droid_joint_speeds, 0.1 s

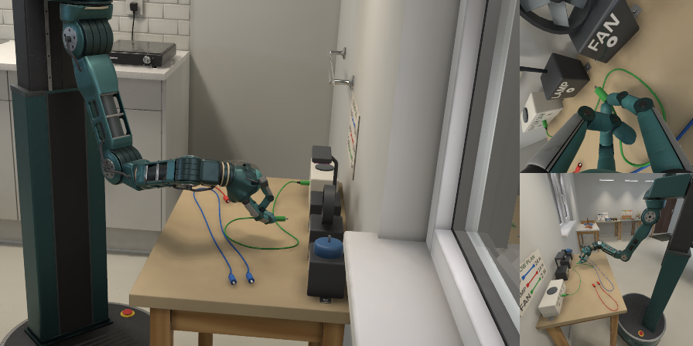R joints -8 18 92 69 -61 117, 566 238 831, 30 60 -74, -34 -66 -67, 16, tips 0 29 105, 9 5 151, -8 5 151. Torso joints 581. Base. Camera 1716 -824 1487, -71 62 -33, 65 76 5

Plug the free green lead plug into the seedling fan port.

[-0.06, 0.02, -0.11, -0.38, 0.67, 0.24, 0.99, 0.000, 0.000, 0.000, 0.000, 0.000, 0.000, 0.000, 0.000, 0.000, 0.000, 0.000, 0.000, 0.00]
